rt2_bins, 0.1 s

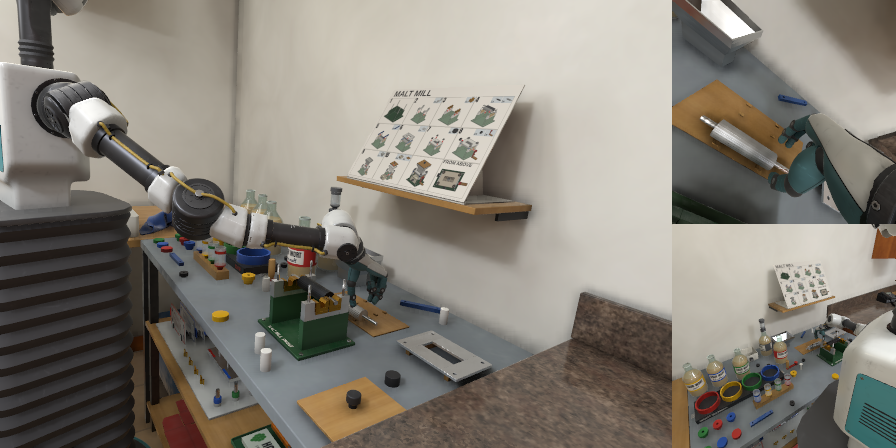R 495 -609 62, 0 -1 -100, 97 -25 0, 47, tips 15 16 124, 23 77 126, 7 78 126, -10 40 66, -21 39 59. Base. Camera -328 -1169 471, 76 62 -22, 64 -76 8

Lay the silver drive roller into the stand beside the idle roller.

0 128 128 128 128 128 128 130 128 128 128 128 128 128 128 128 128 128 128 128 128 128 128 132 142 128
